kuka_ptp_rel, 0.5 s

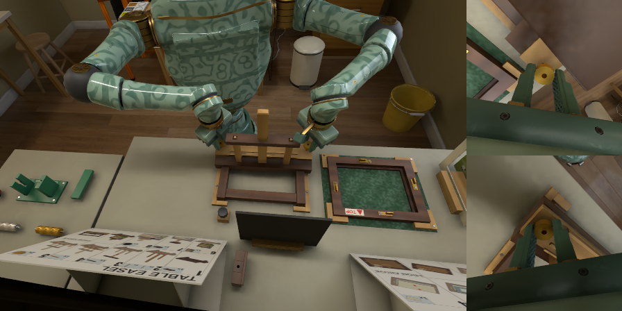R joints 108 23 -105 110 126 -86 69, 404 -43 938, -11 8 -99, -62 77 13, 23. L joints 100 46 -94 101 134 -111 22, 476 224 954, -14 -2 -99, -92 -36 14, 25. Torso joints 292. Base. Camera 923 -26 1584, -58 2 -81, 14 99 -8

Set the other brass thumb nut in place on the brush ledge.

R: GRIP(0.0)
L: PTP_REL {A1 -1.07, A2 0.08, A3 0.05, A4 0.06, A5 -1.28, A6 0.81, A7 -0.46}
L: GRIP(0.0)
